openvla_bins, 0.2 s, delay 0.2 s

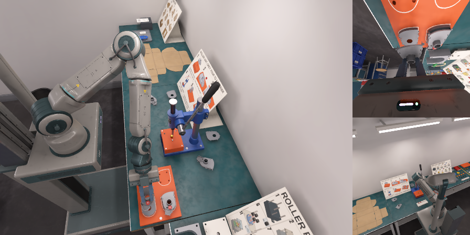R -115 319 739, 9 97 21, 98 -13 17, 21. Camera 888, 2 -64 -77

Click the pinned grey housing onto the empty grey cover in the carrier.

128 133 132 128 128 128 1
